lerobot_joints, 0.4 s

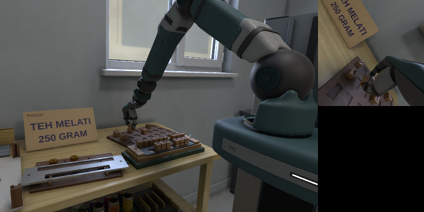R joints 89 48 97 -3 -16, 75 -626 74, -16 -4 -99, 23 -97 0, 8, tips 15 30 124, 16 62 125, 6 44 69. Torso joints 626. Base. Camera 511 213 365, -56 -80 -20, -82 56 5
{"j1.pos": 89.1, "j2.pos": 47.7, "j3.pos": 97.2, "j4.pos": -3.0, "j5.pos": -15.8, "grip.pos": 9, "thumb_x.pos": 15.4, "thumb_y.pos": 29.7, "thumb_z.pos": 124.0, "index_x.pos": 16.0, "index_y.pos": 61.8, "index_z.pos": 125.1, "middle_x.pos": 6.3, "middle_y.pos": 44.0, "middle_z.pos": 69.2, "t1.pos": 626.4, "forward.pos": 0.0, "left.pos": 0.0, "turn_left.pos": 0.0}

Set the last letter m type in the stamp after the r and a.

{"j1.pos": 91.8, "j2.pos": 36.0, "j3.pos": 114.6, "j4.pos": -8.6, "j5.pos": -14.5, "grip.pos": 0, "thumb_x.pos": 16.1, "thumb_y.pos": 39.5, "thumb_z.pos": 121.4, "index_x.pos": 16.9, "index_y.pos": 52.5, "index_z.pos": 122.2, "middle_x.pos": 6.3, "middle_y.pos": 44.0, "middle_z.pos": 65.7, "t1.pos": 626.3, "forward.pos": 0.1, "left.pos": 0.0, "turn_left.pos": 0.0}
